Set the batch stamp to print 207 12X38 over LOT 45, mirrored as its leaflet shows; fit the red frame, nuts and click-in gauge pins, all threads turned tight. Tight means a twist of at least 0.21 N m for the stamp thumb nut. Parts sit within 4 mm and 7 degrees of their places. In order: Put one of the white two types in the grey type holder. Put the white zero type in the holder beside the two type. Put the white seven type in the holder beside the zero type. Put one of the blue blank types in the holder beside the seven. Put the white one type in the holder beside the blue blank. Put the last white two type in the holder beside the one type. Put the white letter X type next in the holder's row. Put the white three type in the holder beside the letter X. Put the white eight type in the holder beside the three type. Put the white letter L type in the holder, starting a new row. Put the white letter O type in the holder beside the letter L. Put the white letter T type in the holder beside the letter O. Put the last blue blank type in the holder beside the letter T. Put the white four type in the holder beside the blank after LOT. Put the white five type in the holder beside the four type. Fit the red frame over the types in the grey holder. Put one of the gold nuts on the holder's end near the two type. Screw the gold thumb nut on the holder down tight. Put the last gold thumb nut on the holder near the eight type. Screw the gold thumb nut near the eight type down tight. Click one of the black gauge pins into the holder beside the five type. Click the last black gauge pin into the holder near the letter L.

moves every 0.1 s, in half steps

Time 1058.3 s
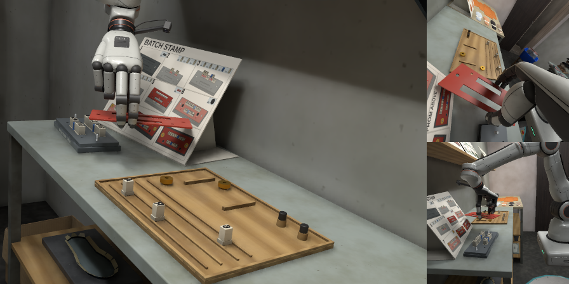C516 R454572532505600498508498400086t520512677i533619678m509619678r485561579l469559572e377479492

R435504566503556503500
R437504567503554503500
R437504567503554503500
R437504564503554503500
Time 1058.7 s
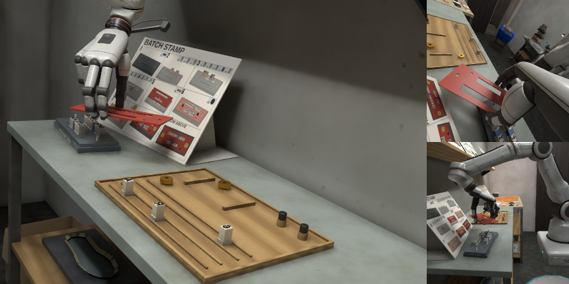C516 R441573546505600496467498406086t520512677i533619678m509619678r486561579l469559572e382484502

R435504566503556503500
R437504564503556503500
R440504564503554503500
R440508564503554503500
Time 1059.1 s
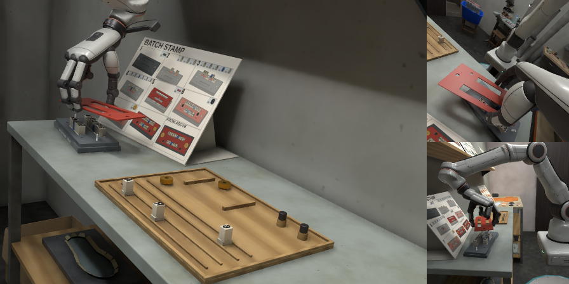C516 R428574560505600494431499427086t520512677i533619678m509619678r486561579l469559572e386489509

R442512561504550501500
R457526545504536501500
R476536527506518503500
R491528510504506504500
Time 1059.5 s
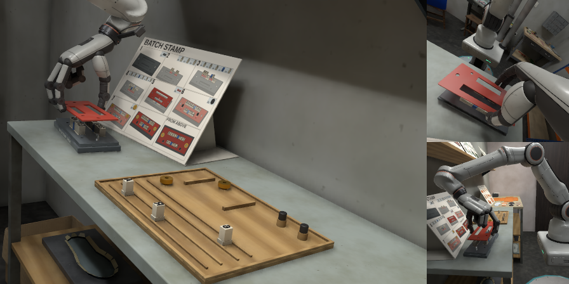C516 R419580570504600492414499449086t520512677i533619678m509619678r486561579l469559572e387491513

R496508502
hold
hold
hold
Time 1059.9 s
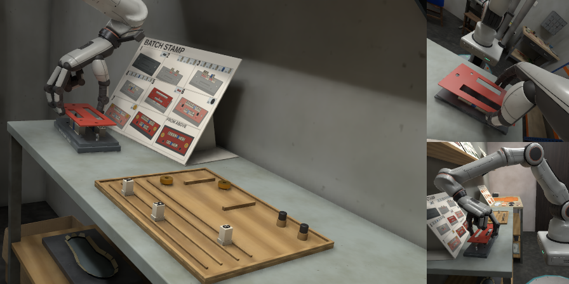C516 R419582571503600494414499449086t520512677i533619678m509619678r486561579l469559572e387491513

hold
hold
R500498494
hold
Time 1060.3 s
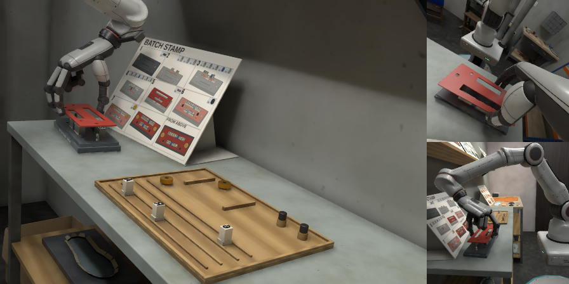C516 R419582571502600494414499449086t520512677i533619678m509619678r486561579l469559572e387491513

hold
hold
R502502504501502499500
R503506508
R505508510500502500500
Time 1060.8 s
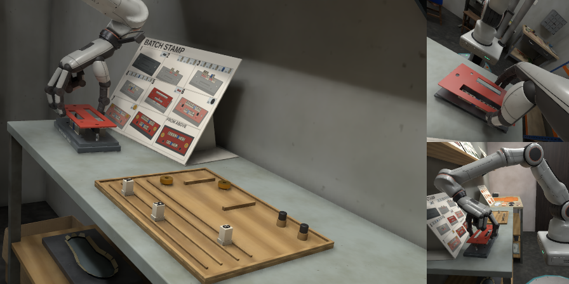C516 R419582571503600494414500450086t520512677i533619678m509619678r486561579l469559572e387492514

R503508508500502500500
R503508503
R501506499
R500504497
